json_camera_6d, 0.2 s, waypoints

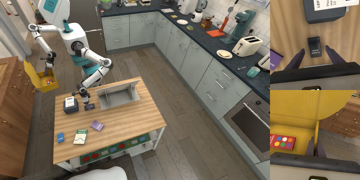R -1009 -177 1493, -55 74 39, -52 -67 54, 9. L -457 149 1317, -2 64 77, -35 -72 60, 88. Base. Camera 1913, 2 -65 -76
{"right": {"position": [-1.009, -0.177, 1.493], "rotation": [-0.658, -0.094, -0.747, -0.517, -0.665, 0.539], "gripper": 0.009}, "left": {"position": [-0.457, 0.149, 1.317], "rotation": [-0.937, 0.254, -0.239, -0.348, -0.723, 0.597], "gripper": 0.088}, "base": [0.000, 0.000, 0.000]}

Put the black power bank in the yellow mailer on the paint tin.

{"right": {"position": [-1.008, -0.177, 1.493], "rotation": [-0.660, -0.098, -0.745, -0.517, -0.660, 0.545], "gripper": 0.000}, "left": {"position": [-0.458, 0.163, 1.334], "rotation": [-0.937, 0.252, -0.241, -0.348, -0.721, 0.599], "gripper": 0.088}, "base": [0.000, 0.000, 0.000]}
